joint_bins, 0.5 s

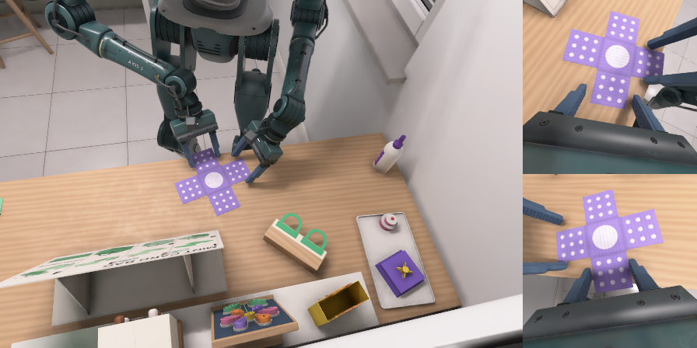R joints 16 18 -80 95 -6 -55 -132, 302 48 16, 44 35 -83, 62 -78 0, 66. L joints -24 3 1 107 32 -64 119, 306 159 22, 33 -43 -84, -79 -61 0, 81. Torso joints 466. Base. Camera 770 230 812, -49 -2 -87, -19 98 8

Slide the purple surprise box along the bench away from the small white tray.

128 128 128 131 126 125 128 141 130 128 128 124 130 127 127 188 128 128 128 128
